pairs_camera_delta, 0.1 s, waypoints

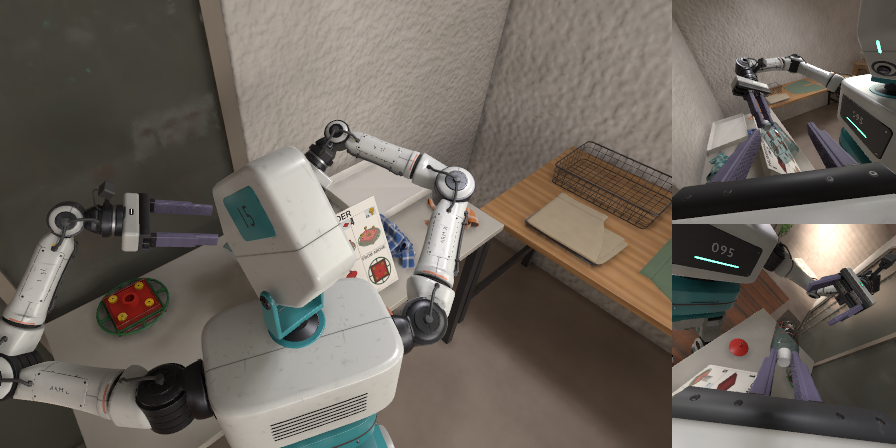R -164 -20 1043, -66 75 -1, -75 -66 -7, 25. L -272 1 924, 89 4 45, 32 66 -68, 85. Base. Camera 1120, 0 -72 -69

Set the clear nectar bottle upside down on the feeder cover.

R: position x=+28 y=-2 z=-6 rotation rx=-10.1 ry=+2.8 rz=+5.5 grip=-25 | L: position x=+0 y=+0 z=+0 rotation rx=-0.4 ry=-0.5 rz=-0.2 | base forward=+0 left=+0 turn_left=+0.0
